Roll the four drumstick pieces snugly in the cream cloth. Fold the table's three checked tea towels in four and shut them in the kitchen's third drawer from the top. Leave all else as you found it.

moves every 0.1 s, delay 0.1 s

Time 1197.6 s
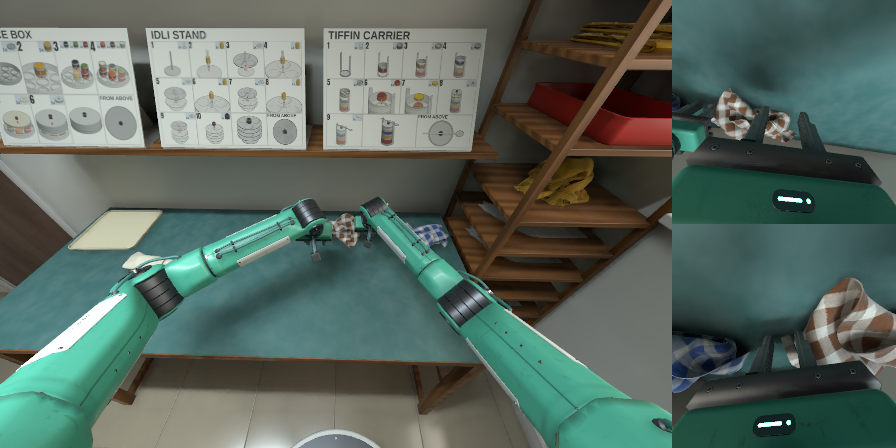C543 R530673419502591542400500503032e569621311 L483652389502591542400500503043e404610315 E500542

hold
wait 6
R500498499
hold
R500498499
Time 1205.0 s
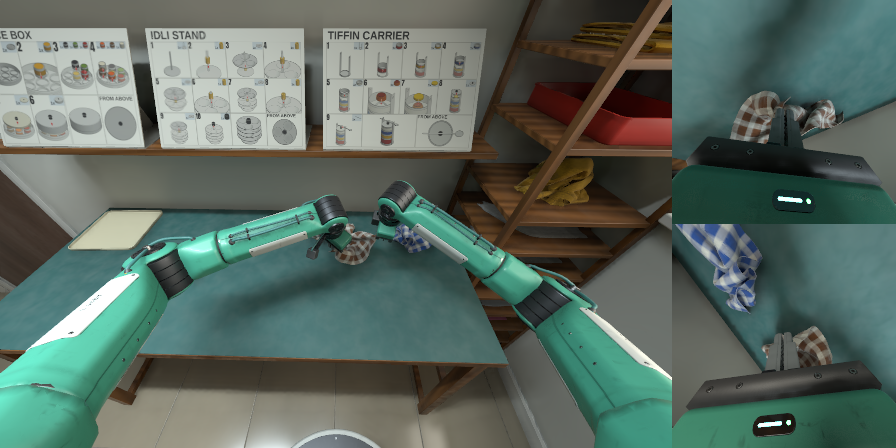C543 R535637382501593536474535410002e605610306 L494643376502594535431476568002e407599322 E500542

R492466464496492498500 L480468473497517506500
R492467465496492497500 L481468473497517506500e477479499
R492465465497492497500e508473510 L481468474497516506500e478478498
R491465465497492497500e514458513 L481468474497516506500e479479497
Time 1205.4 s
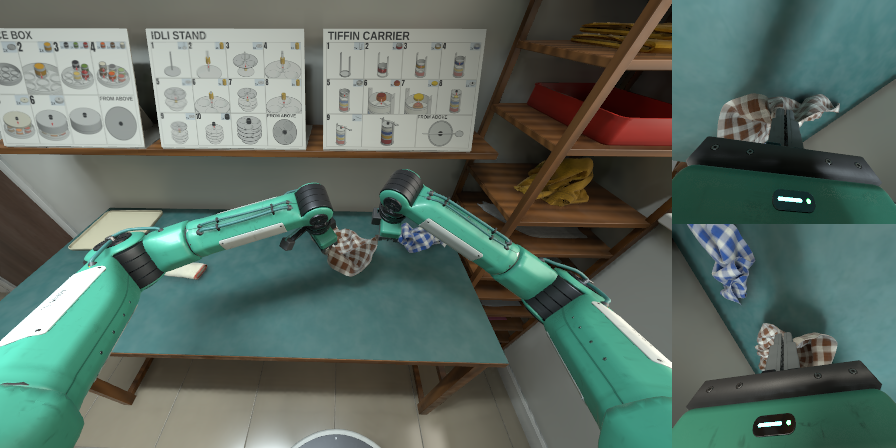C543 R532623367500595532486532406002e608603308 L486630366502595531452473583002e397590321 E500542

R492466465496492497500e515449513 L480469473497516506500e480480497
R493466465496493498500e512447512 L481468474497516506500
R495461471496495499500e510443510 L484465477497516505500
R498457477496498500500e509441507 L487461480497515504500
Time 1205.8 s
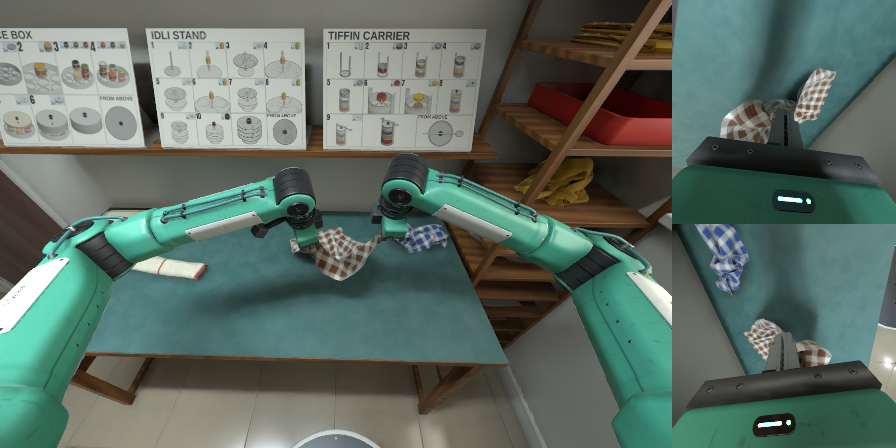C543 R529609354501596528497528404002e614581313 L478616356501596527475474593002e389581320 E500542

R499455481496500500500e507438504 L488460481497514504500
R500456481496501500500e505441500 L488460481496513504500e487466498
R499455481496500500500e502452499 L488459482496513503500e488460497
R499459482497500501500e500460497 L489462482497513503500e487458496
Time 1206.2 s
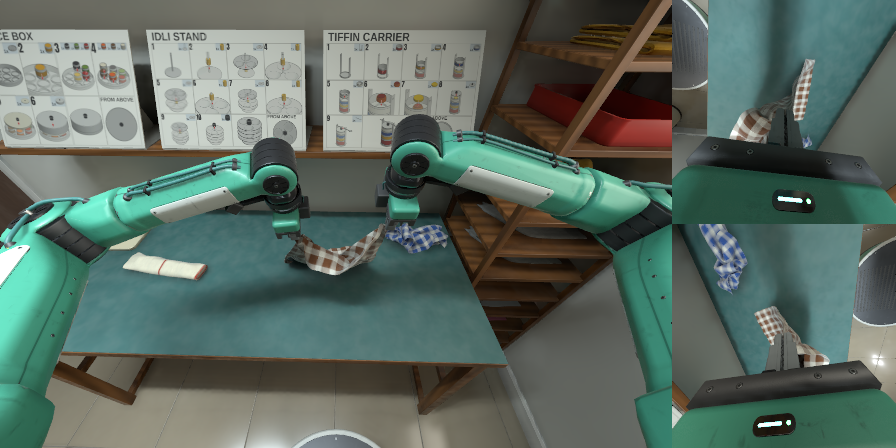C543 R529591347501597523497523403002e616558314 L473600348501597522496478597002e384568319 E500542

R499473489e500472497 L493476489498508502500e492471495
R500490495499500500500 L497491495499503501500
hold
hold
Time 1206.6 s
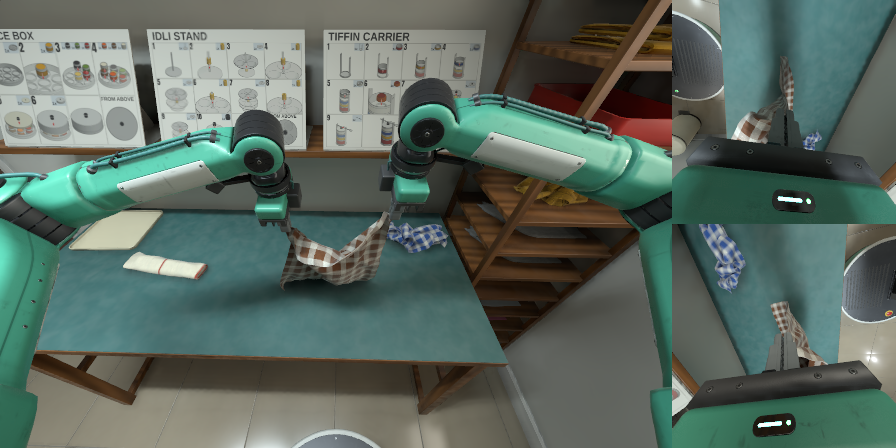C543 R529584344501598521497521402002e617550313 L471594346501598521503479598002e381560318 E500542

hold
hold
L501499498
R500499498 L501499498
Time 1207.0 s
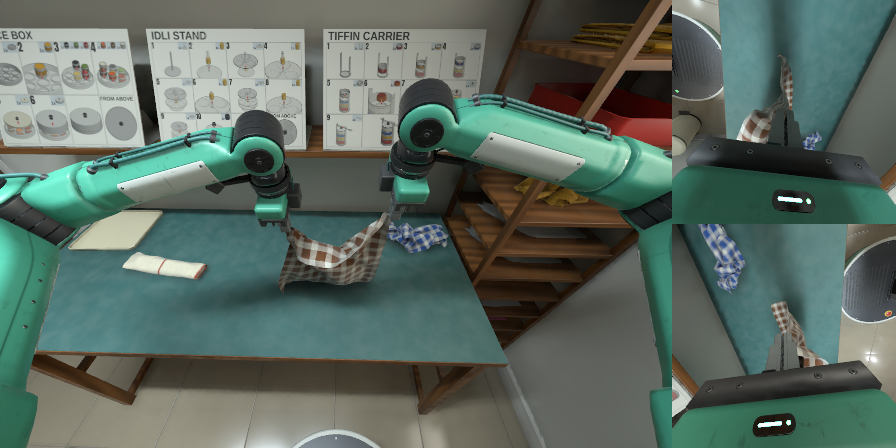C543 R529584344501598521497521402002e617550313 L471594346501598521503479598002e382560318 E500542

hold
hold
hold
R500497499 L500497499
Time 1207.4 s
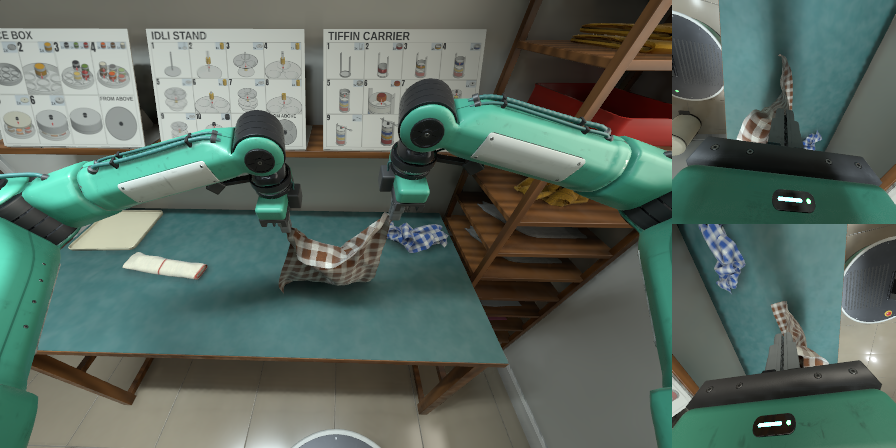C543 R529584344501598521497521402002e617550313 L471594346501598521503479598002e382560318 E500542

R500491499e499493500 L500492499e500493501
R500485499e499486501 L500485499e500487500
R500479498e499481501 L500479498e500481500
R500474498e499477501 L500474498e500477500
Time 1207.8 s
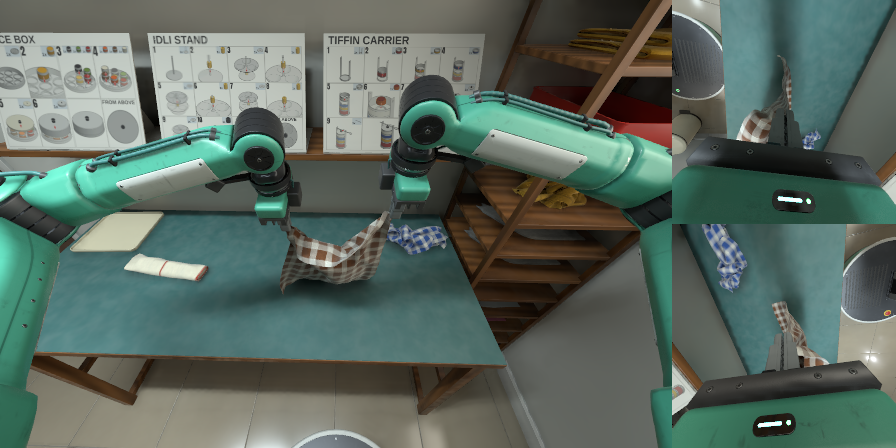C543 R529583344501598521497521402002e617550313 L471593345501598521503479598002e382560318 E500542

R500471498e499475501 L500471499e501475500
R500472499e499476501 L500472499e501476500
R500475499e499477501 L500475499e501477500
R500477499e499478501 L500477499e500478500
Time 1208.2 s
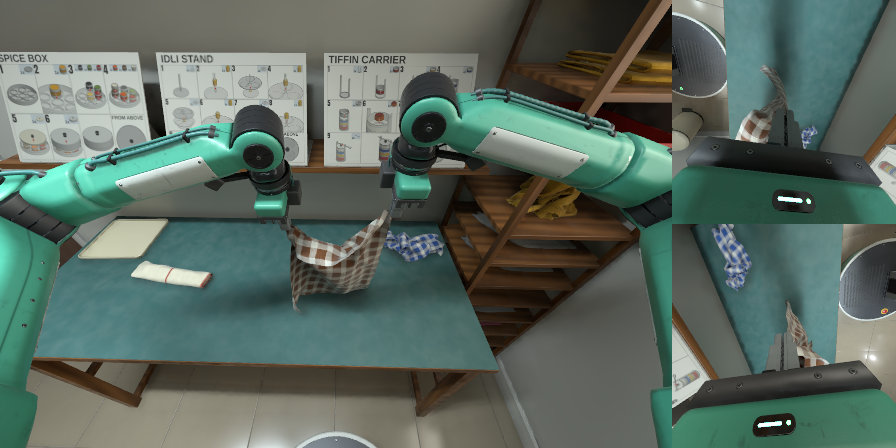C543 R529582344501598521497521402002e616549313 L471592346501598521503479598002e382559318 E500542

R500476499e499478501 L500476499e500478500
R500475498e499478501 L500475498e500478500
R500476498e499477501 L500476498e500478500
R500476498e499477501 L500476499e500477500
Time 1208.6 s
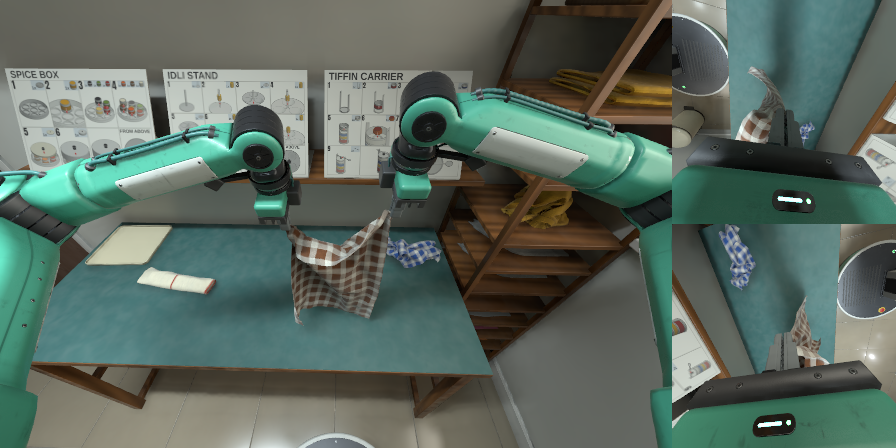C543 R529582344501598521497521402002e616549313 L471592345501598521503479598002e382559318 E500542

R500477499e499478501 L500477499e500478500
R500478499e499479501 L500477499e500478500
R500481499e500480501 L500481499e500480500
R500486499e500485500 L500486499e499485500
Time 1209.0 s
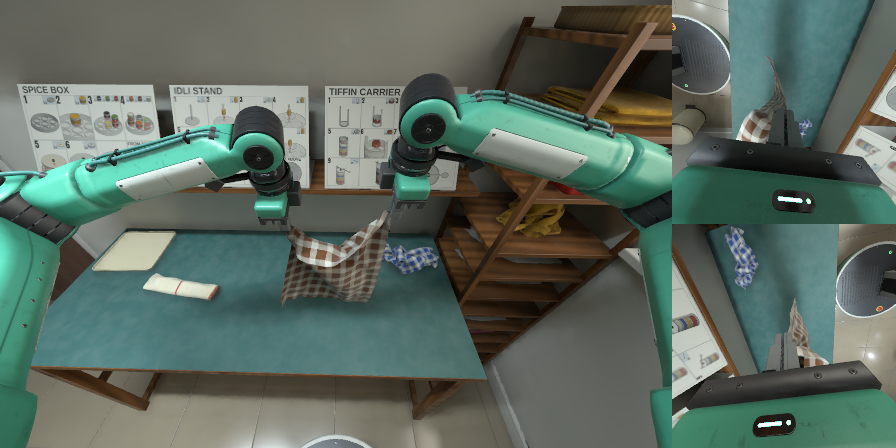C543 R529583344501598521497521402002e617550313 L471593346501598521503479598002e382560318 E500542

R500493499e500493500 L500493498e500493500
hold
hold
hold
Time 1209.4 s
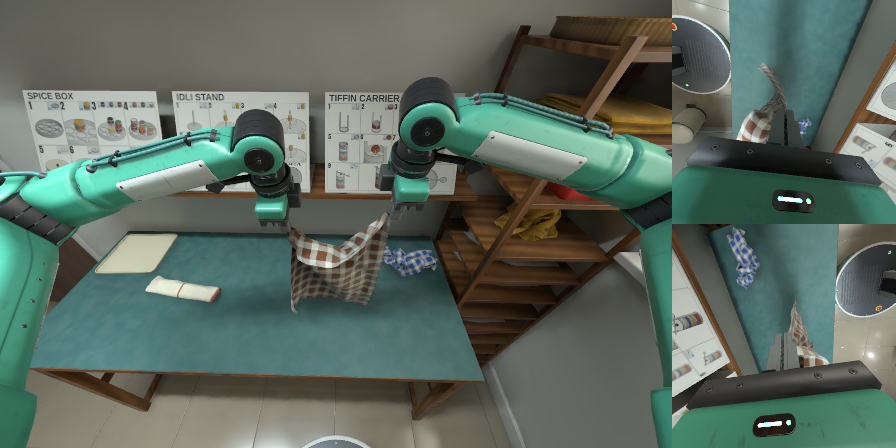C543 R529583344501598521497521402002e617550312 L471593345501598521503479598002e382559318 E500542

hold
hold
hold
hold
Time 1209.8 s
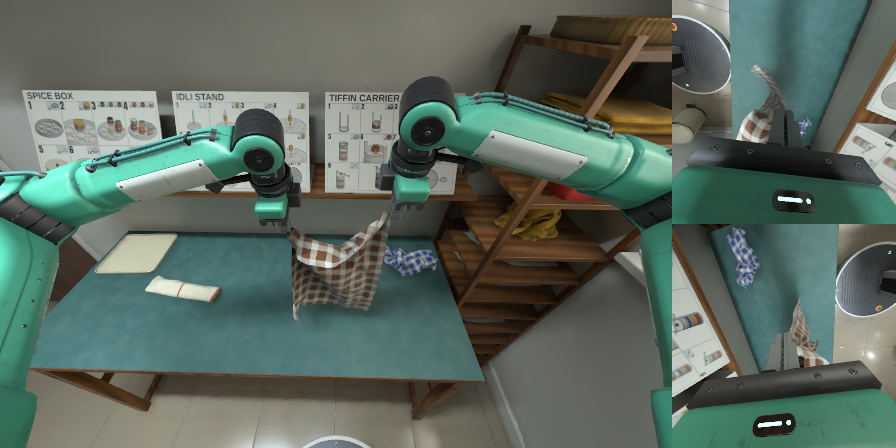C543 R529583344501598521497521402002e617550312 L471593345501598521503479598002e382559318 E500542

hold
hold
hold
hold
